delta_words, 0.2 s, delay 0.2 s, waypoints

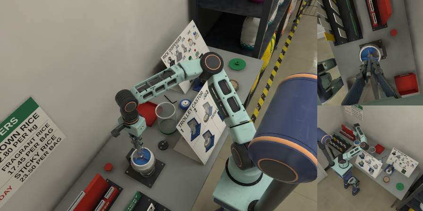R -218 915 508, -5 99 -9, -85 0 52, 10. Base. Camera 2046, -11 78 61, 99 13 0

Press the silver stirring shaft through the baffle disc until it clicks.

R down 14 tipaway 0 close 9 B500500500
